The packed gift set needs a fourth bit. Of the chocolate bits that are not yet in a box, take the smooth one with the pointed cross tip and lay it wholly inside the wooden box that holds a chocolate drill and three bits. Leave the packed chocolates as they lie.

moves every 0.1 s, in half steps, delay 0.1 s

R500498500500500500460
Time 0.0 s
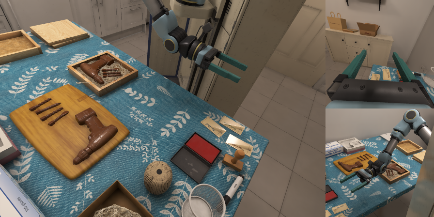C546 R570575370583507445445497417080e465506440

R485498502502502501460
R462500502505506503460
R435500502511512505460
R415500500517518507460
R405500500522522510467
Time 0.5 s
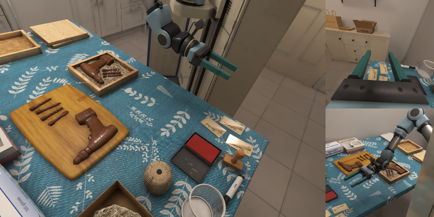C546 R559575370579513440439500421049e463502445

R402502501524524510500
R406502502525526509500
R409502499525526507500
R414502498525526507500
R418504499525528507500
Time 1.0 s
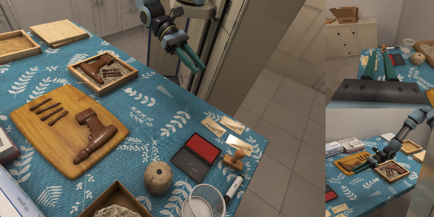C546 R533576370562534429422511438020e463485460

R419504499523528506500
R419504499523526506500
R419506499524528504500e518466527
R421506500524528504500
R419504499524530504500
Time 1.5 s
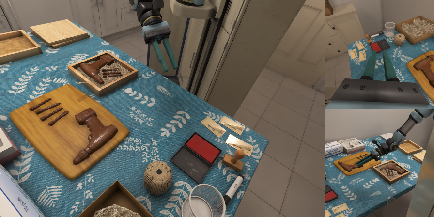C546 R513577370542551425410518461020e469473469

R420504498522530502500
R422508498520530501500
R419508499520530503500
R418508499520530503500
R418508499520532501500
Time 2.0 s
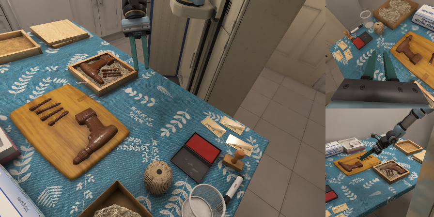C546 R489580369518569430402521495020e473467472

R415510500518532503500
R415510500516532502500
R414512498515534504500
R409516499515534504500
R405516498515534506500
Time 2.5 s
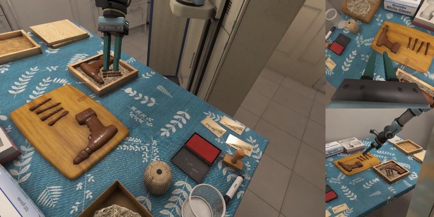C546 R467583369499579439405518525020e476466468

R401522499513534506500
R402524497513534507500
R395530497512534509500e519524435
R396534493510530509500e513534433
R401542492508528508500e502546436
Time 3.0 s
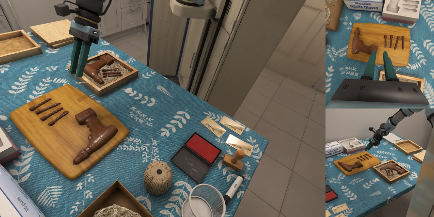C546 R437591368475585454419507558020e479471456

R409548493506522510500
R418556491504516507500
R435556489503510505500
R453554490
R473544491
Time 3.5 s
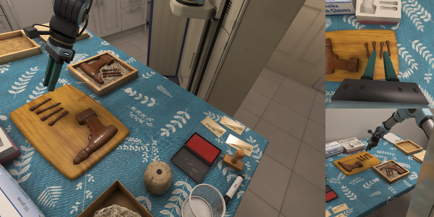C546 R415605365464586463429500570020e474486443

R485534494
R495520497
hold
hold
hold
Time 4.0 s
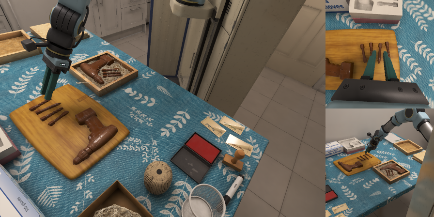C546 R412612364464586463429500570020e471494440

R500498500
R499502498
R491514494
R485528488
R483536487500502500500
R485536488
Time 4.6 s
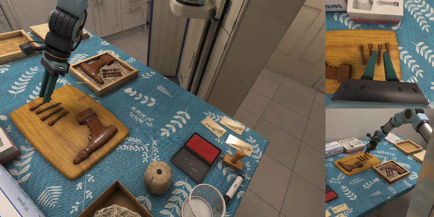C546 R411614363464586463429500570020e470498439

R490532491
R495528497
R500520500
R501512502
R500504500
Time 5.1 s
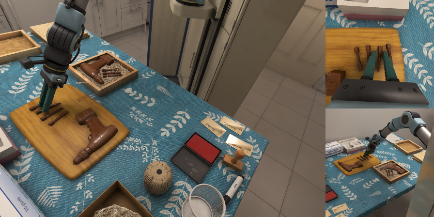C546 R408624360464586464429500571020e468507437

hold
hold
R500502500500500500497
hold
R502502501500500500497
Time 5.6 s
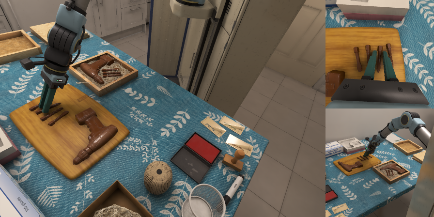C546 R408625360463586464429500571018e468507436

hold
R501502502500500500497
hold
R499502502501500498497
hold
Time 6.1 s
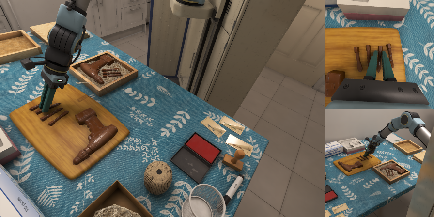C546 R408625360463586463429500571011e468507436

R499502502500500500497
hold
hold
hold
R502488501
R502474501
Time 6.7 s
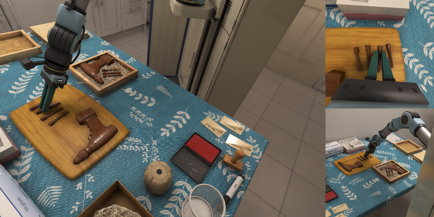C546 R408625360463586463429500571010e468507437

R501452502500502500500
R508442510500506500500
R524436525500510500500
R541440540500514500500
R558454555500516500500
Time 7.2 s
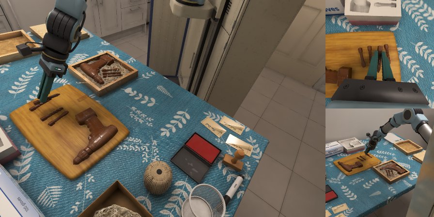C546 R410613363462586465432500574010e472496439

R567474567502516499500
R572488573502514499500
R574494573500512500500
R574498571e608472460
R572502573502502501500
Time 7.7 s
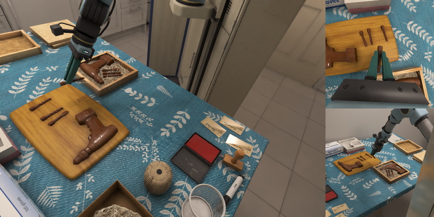C546 R426606378458586470442500581010e498478431

R571506575502498501500
R572508571502494501500
R567510567502490501500
R562514562501490498500
R553518551501492498500
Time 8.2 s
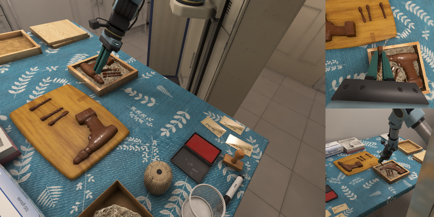C546 R447607400458585469440500580010e520475424

R543518540
R530520529500498500500
R516518517
R506510510
R501502502
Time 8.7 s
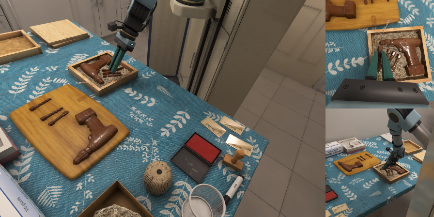C546 R457612409460586467437500577010e527480420

hold
hold
R495516495
R490532491
R491536494
R497532497
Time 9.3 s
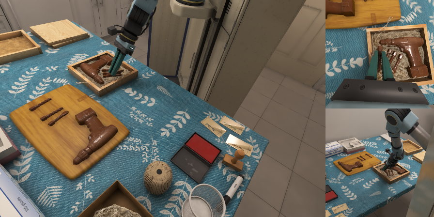C546 R457616409460586467437500577010e526484417

R500524500
R499516502
R499508502
hold
R500498500
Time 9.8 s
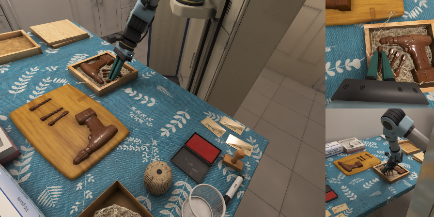C546 R456622408460586467437500577010e525490414

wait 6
R499498502502500501506
hold
R500498500
hold
R500490500
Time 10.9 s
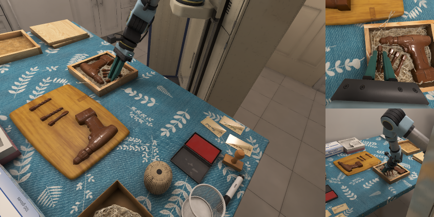C546 R456622408460586468437499577016e525490414

R500478500
R499462502
R501446502
R505432505500500500534
R512422509
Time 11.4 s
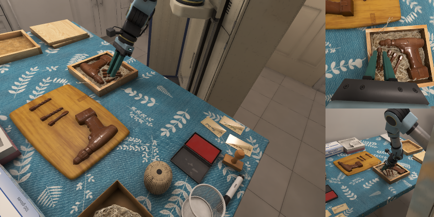C546 R456615408460586468437499577016e526482419

R519426515
R525438521
R527454524
R524468521
R517482515
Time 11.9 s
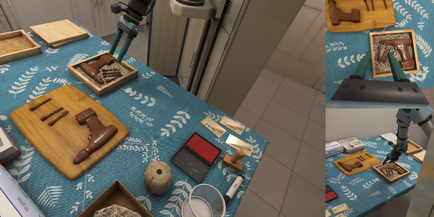C546 R461597413460586468437499577050e531464434

hold
R501498502
hold
hold
hold
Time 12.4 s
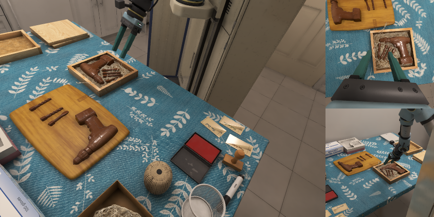C546 R464595414460586468437499577050e533461436

hold
hold
hold
hold
hold
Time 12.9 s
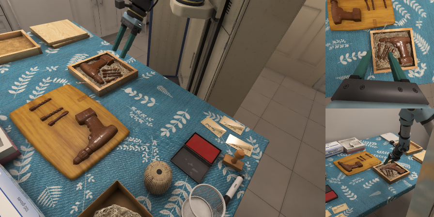C546 R464595414460586468437499577050e533461436

done
